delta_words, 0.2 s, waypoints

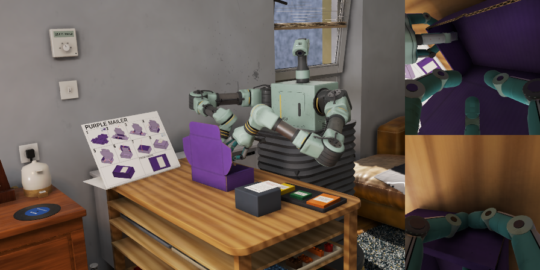R 11 543 1880, -34 91 -23, 94 34 -3, 5, tips 0 -11 142, 7 -2 140, -13 5 143. L 87 438 1741, -54 72 45, 53 70 -49, 31, tips 0 24 147, 20 -11 147, -20 -12 147. Base. Camera 1312, -1 20 98, 100 6 0

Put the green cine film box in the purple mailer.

R right 28 up 1 near 8 cw 5 close 5t500506497i487496491m514490491 L right 54 down 5 near 47 tipnear 5 cw 2 tipright 5 open 43t500523500i521488500m479488500 B500500500
